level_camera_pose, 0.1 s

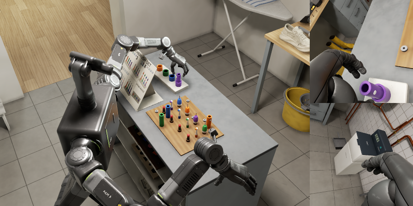R 250 1009 660, 0 100 0, 99 0 -11, 96, tips 15 -12 123, 21 106 124, 4 106 125, -13 107 122, -28 104 102. L 115 1274 1641, 0 100 0, -96 0 27, 48, tips 15 -15 124, 24 -78 125, 7 -78 125, -10 -41 61, -22 -40 54. Base. Camera 1398, -2 68 73, 100 3 0
R562752415500600500599500489096t500500500i500500500m500500500r500500500l500500500 L529819660500600500404500527048t500500500i500500500m500500500r500500500l500500500 B500500500

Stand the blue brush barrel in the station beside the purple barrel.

L527811654500600500404500527050i500499500m500499500r500502503l501500505
